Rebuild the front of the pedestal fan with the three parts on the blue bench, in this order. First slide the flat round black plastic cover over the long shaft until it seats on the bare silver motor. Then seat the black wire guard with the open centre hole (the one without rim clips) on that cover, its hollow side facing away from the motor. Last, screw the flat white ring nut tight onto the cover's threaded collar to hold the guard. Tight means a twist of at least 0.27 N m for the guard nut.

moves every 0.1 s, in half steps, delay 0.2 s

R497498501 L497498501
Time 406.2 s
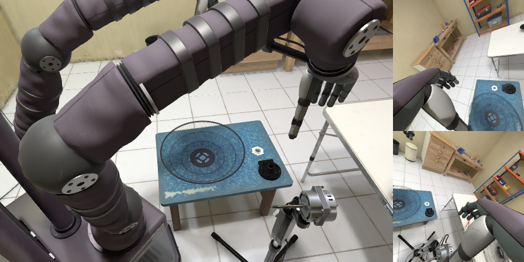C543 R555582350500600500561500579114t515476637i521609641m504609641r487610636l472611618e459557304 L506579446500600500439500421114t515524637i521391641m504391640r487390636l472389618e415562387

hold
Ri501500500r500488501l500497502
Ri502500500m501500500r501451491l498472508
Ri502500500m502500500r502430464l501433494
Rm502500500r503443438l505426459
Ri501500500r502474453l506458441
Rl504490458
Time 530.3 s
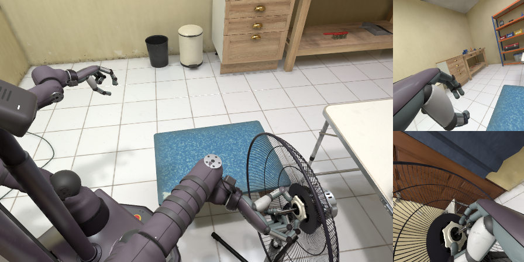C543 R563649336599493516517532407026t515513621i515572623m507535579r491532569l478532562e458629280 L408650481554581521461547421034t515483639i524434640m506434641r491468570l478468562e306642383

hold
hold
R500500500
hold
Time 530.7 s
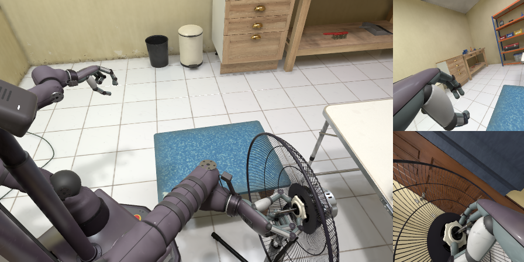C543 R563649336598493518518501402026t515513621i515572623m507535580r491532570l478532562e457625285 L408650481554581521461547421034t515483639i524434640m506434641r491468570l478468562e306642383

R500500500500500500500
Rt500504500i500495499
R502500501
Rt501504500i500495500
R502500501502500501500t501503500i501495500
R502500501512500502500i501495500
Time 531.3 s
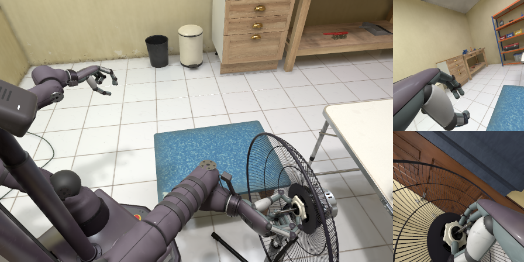C543 R563649336598493518518500402021t514515621i515568622m507535580r491532570l478532562e457625285 L408650481554581521461547421034t515483639i524434640m506434641r491468570l478468562e306642383

R502500501533500507500t500502500i500501500
R502500501560500511500t500501499i500497498m500500499
R502500501590500516500t501505499i501493497m500500496r500501497l500500497
R502498501610500521500t501508498i501490496r500500496e509538448
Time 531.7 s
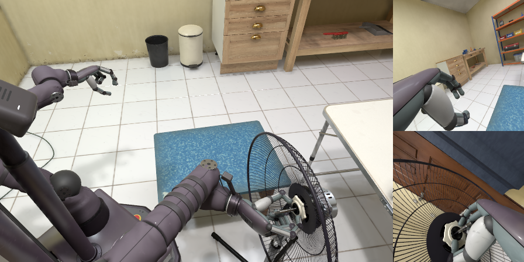C543 R564649336598493517518507402018t515517622i516566623m507535580r491532570l478532562e457626284 L408650481554581521461547421034t515483639i524434640m506434641r491468570l478468562e306642383

R502498501622500523500m500500496r500500496l500500497
R502498501627500523500t502509498i502489496m500500496r500501496l500501497
R502498501630500522500m500500496l500501497
R502498501630500522500m500500496r500501497l500501497e512576426
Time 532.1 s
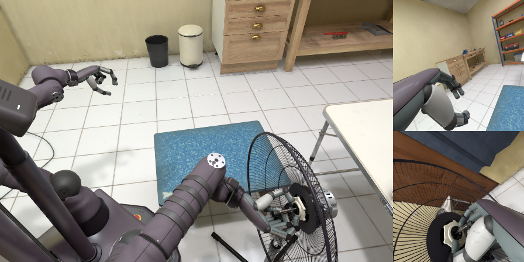C543 R564649337599494514514558420018t514517622i515566623m507535576r491532566l478532559e459630278 L408650481555581521461547421034t515483639i524434640m506434641r491468570l478468562e306642383

R503496499630500522500m500500496r500501497l500501497
R501496498629498524500
R501498498629498524500m500501497r500501497l499501497
R501498498630500522500e522620428
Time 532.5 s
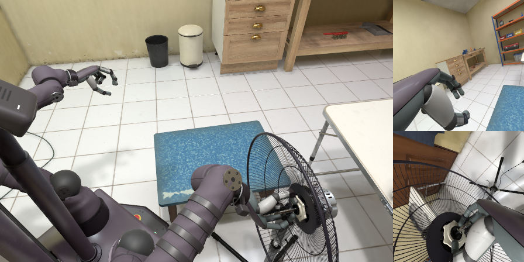C543 R564649337599498511504598479018t515517622i516565623m507535570r491534562l478534555e460641267 L408650481555581521461547421034t515483639i524434640m506434641r491468570l478468562e306642383

R503498499630500522500t501510497m500501498r500501497l499501498
R504498497630500522500m500502498r500502498
R502500497629500524500
R502500497619500521500
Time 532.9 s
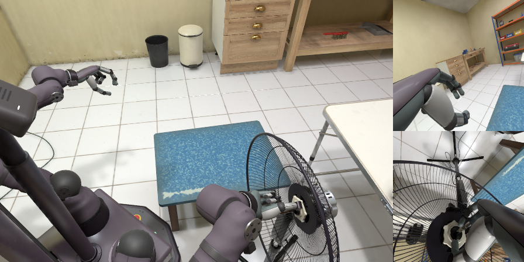C543 R564649337599503512491587549019t515517622i516565623m507536567r491535558l477535552e463659255 L408650481555581521461547421034t515483639i524434640m506434641r491468570l478468562e306642383

R502502497602500518500
R501502498575500513500
hold
hold
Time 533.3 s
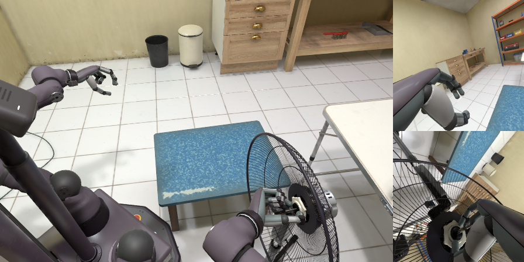C543 R564649337599507515483536592020t514517622i516565622m507538566r491537557l477535552e465680248 L408650481555581521461547421034t515483639i524434640m506434641r491468570l478468562e306642383

R503502499506500501500
hold
hold
R500504500498500499500t502507498i501493498
